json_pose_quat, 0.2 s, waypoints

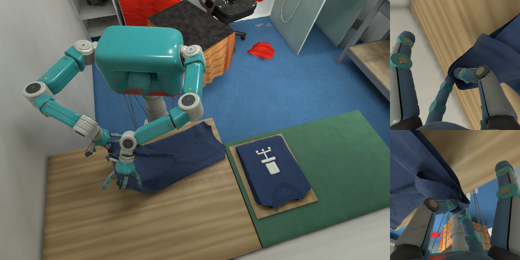R 460 -108 182, -14 7 -99, -87 -48 10, 0, tips 0 -4 121, 75 0 122, 0 7 125, -76 0 122. L 658 5 182, 69 -17 -71, -67 -52 -53, 0, tips 0 7 120, 75 0 122, 0 -5 125, -75 0 122. Base. Camera 907 337 1132, -50 -3 -86, -7 100 0
{"right": {"position": [0.460, -0.108, 0.182], "rotation": [0.009, 0.857, -0.510, -0.079], "gripper": 0.000, "thumb": [0.000, -0.004, 0.121], "index": [0.075, 0.000, 0.122], "middle": [0.000, 0.007, 0.125], "ring": [-0.076, 0.000, 0.122]}, "left": {"position": [0.658, 0.005, 0.182], "rotation": [0.116, -0.790, 0.478, -0.366], "gripper": 0.000, "thumb": [0.000, 0.007, 0.120], "index": [0.075, 0.000, 0.122], "middle": [0.000, -0.005, 0.125], "ring": [-0.075, 0.000, 0.122]}, "base": [0.000, 0.000, 0.000]}

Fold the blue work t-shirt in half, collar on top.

{"right": {"position": [0.462, -0.092, 0.183], "rotation": [0.009, 0.867, -0.492, -0.075], "thumb": [0.000, 0.023, 0.097], "middle": [0.000, -0.035, 0.076]}, "left": {"position": [0.656, 0.028, 0.182], "rotation": [0.122, -0.798, 0.464, -0.364], "thumb": [0.000, -0.017, 0.099], "middle": [0.000, 0.036, 0.076], "ring": [-0.076, 0.000, 0.122]}, "base": [0.001, 0.002, -0.042]}
